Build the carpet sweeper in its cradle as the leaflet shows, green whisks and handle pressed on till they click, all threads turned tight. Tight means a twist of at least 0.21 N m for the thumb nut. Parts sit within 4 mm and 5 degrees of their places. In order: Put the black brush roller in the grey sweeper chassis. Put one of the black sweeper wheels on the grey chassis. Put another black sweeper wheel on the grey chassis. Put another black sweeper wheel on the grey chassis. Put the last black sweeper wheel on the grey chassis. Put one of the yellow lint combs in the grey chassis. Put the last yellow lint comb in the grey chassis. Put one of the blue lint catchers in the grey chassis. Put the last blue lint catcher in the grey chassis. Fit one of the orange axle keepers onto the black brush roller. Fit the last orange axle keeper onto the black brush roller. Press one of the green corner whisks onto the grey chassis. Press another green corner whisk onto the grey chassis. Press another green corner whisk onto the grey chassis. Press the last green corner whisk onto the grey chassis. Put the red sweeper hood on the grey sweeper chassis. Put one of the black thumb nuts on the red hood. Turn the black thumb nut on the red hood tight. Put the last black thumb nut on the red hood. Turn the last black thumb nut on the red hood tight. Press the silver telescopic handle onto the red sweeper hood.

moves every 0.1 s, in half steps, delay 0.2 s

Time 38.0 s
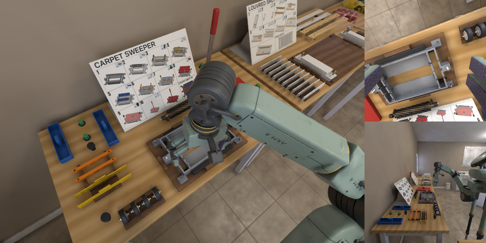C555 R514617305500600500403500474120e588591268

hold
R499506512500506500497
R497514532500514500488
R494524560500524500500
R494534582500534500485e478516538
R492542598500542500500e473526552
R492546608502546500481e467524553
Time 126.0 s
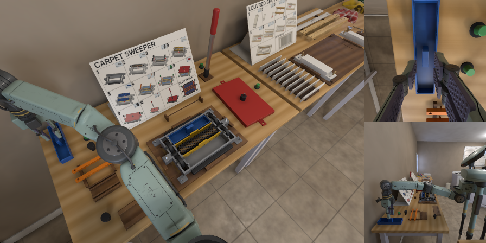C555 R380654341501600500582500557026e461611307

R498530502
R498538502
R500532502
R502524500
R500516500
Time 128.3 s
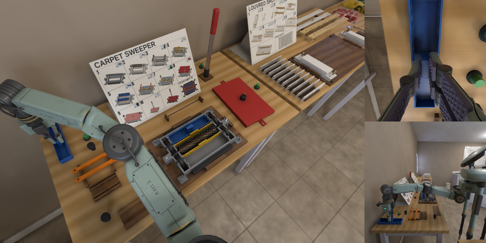C555 R379663341500600500582500558011e463615310

R524424498500512500500
R545410496500524500500
R577418495500532500500
R601440492500534500500
R615470491498536500500
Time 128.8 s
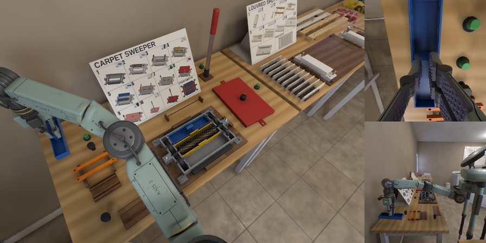C555 R386647341500600501588500548011e472604311

R622486490496536498500e633476535
R623496492496536498500e628494531
R625500492498536498500e628508527
R627502492498538500500e627514518
R626500490498538500500e624506504
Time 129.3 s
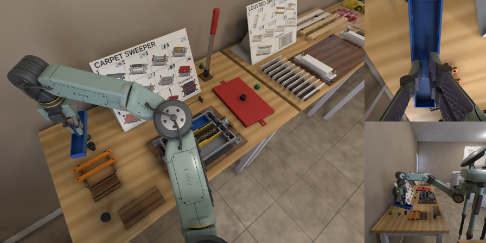C555 R416641339500600501598500518011e506599320

R626500490498536500500
R626500490498536498500
R623502492498536498500
R623502492498536500500
R623500492498536500500
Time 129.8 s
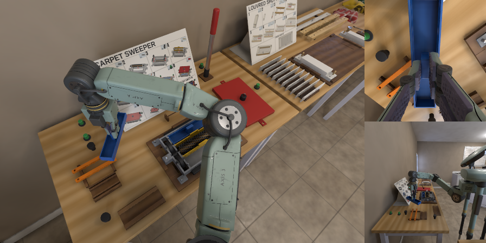C555 R448641336500600501599501485011e538598317

R625500492498538500500e610504448
R623500492498536498500e602508444
R625500492498536498500e599510435
R628500490498536500500
R626500490498536500500
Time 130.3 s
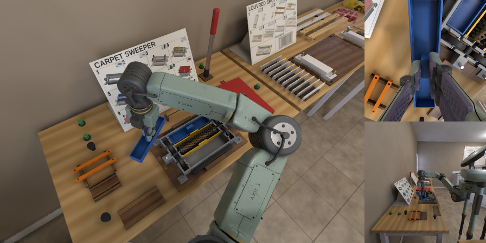C555 R479641334500600501589501455011e566599303

R625502492498538500500
R621504492498536500500
R617510491498534500500
R605516492500530498500
R583526496500524498500e538512437
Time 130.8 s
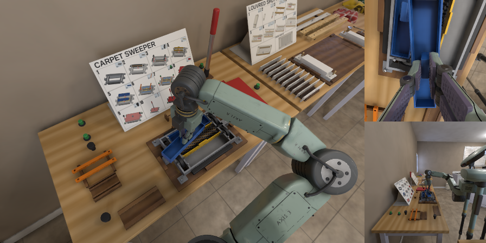C555 R511642332499600500570501429011e586603281

R560536498500516498500e527512452
R532536499500508500500
R512530499
R500516498
hold
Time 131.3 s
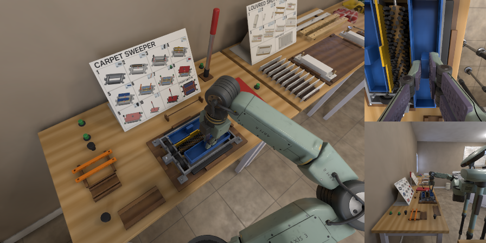C555 R528649331500600500558501419011e593607271

R500500500
hold
hold
R500500500498502498500
R498502500
R498506500
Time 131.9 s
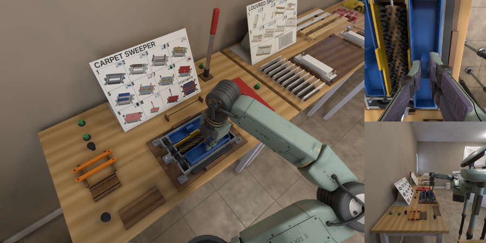C555 R528651331500600500558500418011e593607271

R500508500
R500510500
R500510500
R500510500
R500510500
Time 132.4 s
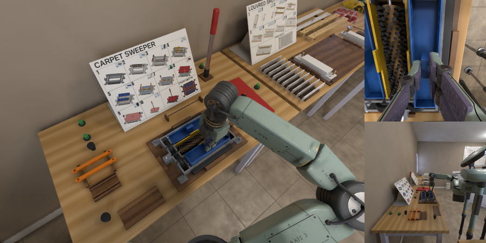C555 R528653331501600500557499418011e593607271

R500512500
R500512500
R500510500
R500510500
R500510500
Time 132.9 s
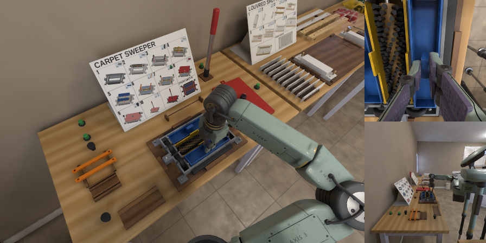C555 R528656331501600500557499418011e594608271

R500510500
R500510500
R500510500
hold
R500502500
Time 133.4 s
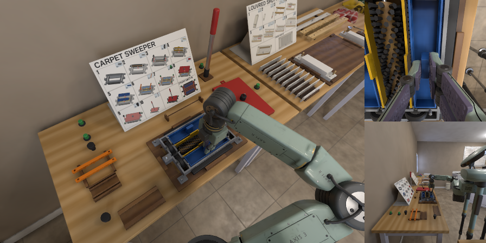C555 R528658331501600500557499418011e594609271

hold
hold
R500500500500500500510
R500500500500500500509
hold
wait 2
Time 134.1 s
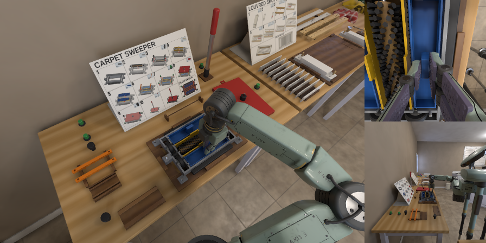C555 R528659331501600500557499418019e594610271

hold
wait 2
R498478500
R490456497
R461446486
R430452475
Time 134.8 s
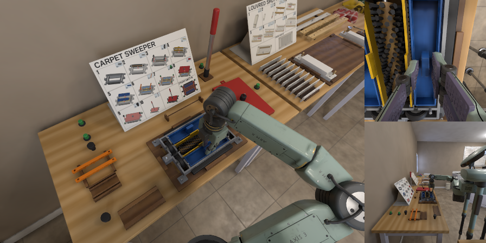C555 R527654331500600500557500418020e593607271

R403468468e461464546
R391484465e459492572
R383496464e450492580
R383500468e442496585
R382500474e429496588
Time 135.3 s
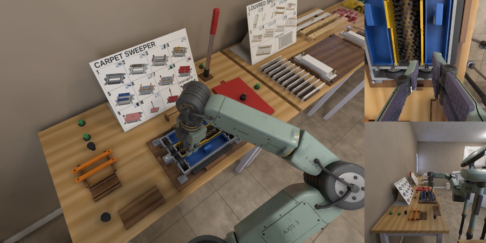C555 R503647323501600500557499418020e583601285

R383500481500500502503e419502589
R381500488e409496584
R380500496e399508585
R381502502e394506574
R381504508500498502500e392496558
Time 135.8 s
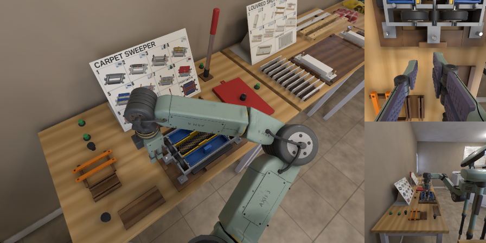C555 R473647318501600500557499418023e561600307

R384508513e393488542
R386518515e393510544
R404534513e411538546
R431546511e436542534
R463544508e470528517
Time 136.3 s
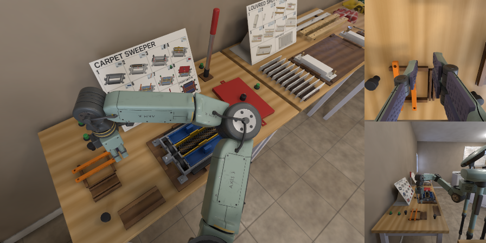C555 R444651321501600499558499419023e533602320

R483538504e489518509
R496520502
hold
hold
hold
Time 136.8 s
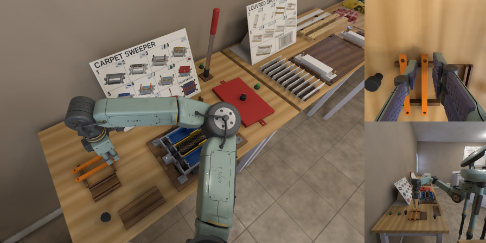C555 R438658322500600500558500419023e528606323

R500514502
R500526502
R500532500
R500528500
R500522500
R500514500
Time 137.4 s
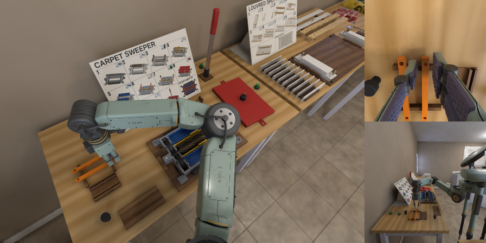C555 R438663322500600500558500419023e528609324

R500506500
R500502500
R500500500500500500485
hold
R500500500
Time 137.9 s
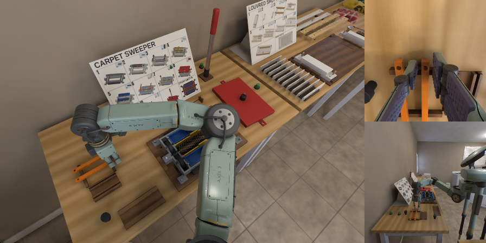C555 R438666322500600500558500419023e528609324

hold
hold
hold
hold
R500500500500500500496
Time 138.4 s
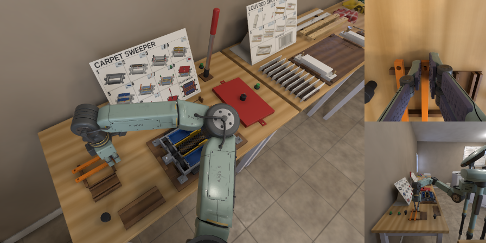C555 R438666322500600500558500419011e528609324

hold
hold
hold
hold
R502478500
R506454503500496500500
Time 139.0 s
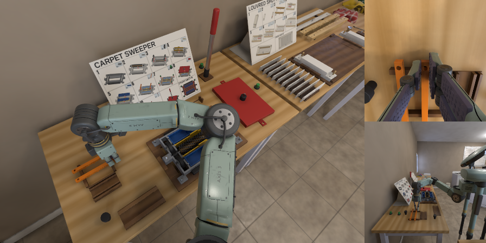C555 R438666322500600500558500419011e528609324

R521436508502476500500
R539434516500456500500
R556446522500440500500e545512494
R568462527500434500500e555528497
R576478529500430500500
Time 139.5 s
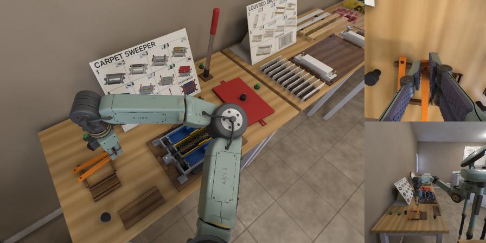C555 R445651325500600500578500437011e535607322

R577488530500430498500e564514484
R577496530500430498500e565504476
R577498530500430498500e565496470
R577500530500432498500e565500468
R577502530500432500500e562498466
